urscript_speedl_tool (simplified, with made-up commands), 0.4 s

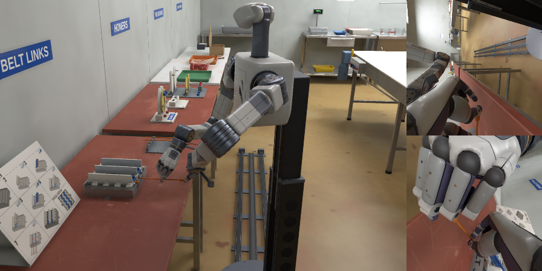R -178 799 1553, -49 87 7, -13 0 -99, 0, tips 15 38 124, 16 54 125, 6 44 68, -10 41 61, -21 40 55. L -68 799 1553, -56 73 39, -56 1 -83, 3, tips 17 -35 124, 15 -61 125, 6 -43 74, -10 -40 66, -21 -39 59. Base. Camera 848, 0 36 93, 100 0 0

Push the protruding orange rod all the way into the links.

right: speedl(in_tool([-0.045, 0.002, 0.023, 0.00, 0.00, 0.00]), a=5)
right: rq_move(254)
right: set_thumb([-0.001, -0.011, 0.003])
right: set_index([-0.002, 0.007, 0.001])
right: set_middle([0.000, 0.000, 0.000])
right: set_ring([0.000, 0.000, 0.000])
right: set_little([0.000, 0.000, 0.000])
left: speedl(in_tool([-0.032, 0.023, 0.029, 0.00, 0.00, 0.00]), a=5)
left: rq_move(240)
left: set_thumb([-0.003, 0.001, 0.000])
left: set_index([0.000, 0.000, 0.000])
left: set_middle([0.000, 0.000, 0.000])
left: set_ring([0.000, 0.000, 0.000])
left: set_little([0.000, 0.000, 0.000])
set_base([0.000, 0.000, 0.000])
